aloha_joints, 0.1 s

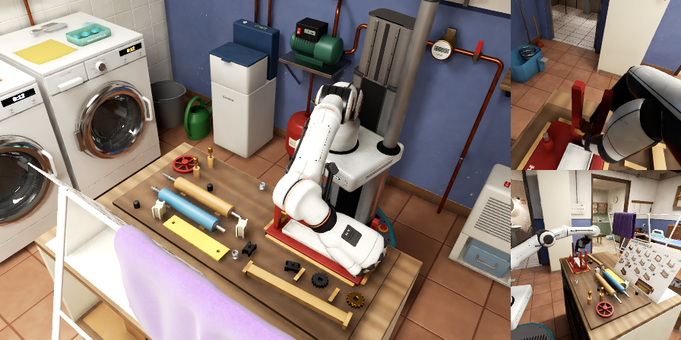R joints -30 56 38 3 118 -103, 533 468 91, -42 -10 -90, -22 98 -1, 8, tips 21 46 177, 22 86 178, 9 64 89, -14 61 79, -31 60 72. Torso joints 385. Base. Camera 1182 786 909, -51 -57 -64, -76 65 2
[-0.529, 0.979, 0.664, 0.052, 2.057, -1.793, 0.06, 0.021, 0.046, 0.177, 0.022, 0.086, 0.178, 0.009, 0.064, 0.089, -0.014, 0.061, 0.079, -0.031, 0.060, 0.072, 0.385, 0.000, 0.000, 0.000]

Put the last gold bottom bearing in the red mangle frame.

[-0.529, 0.972, 0.717, 0.080, 1.998, -1.796, 0.00, 0.022, 0.053, 0.175, 0.023, 0.079, 0.176, 0.009, 0.064, 0.089, -0.015, 0.061, 0.079, -0.031, 0.059, 0.072, 0.385, 0.000, 0.000, 0.000]
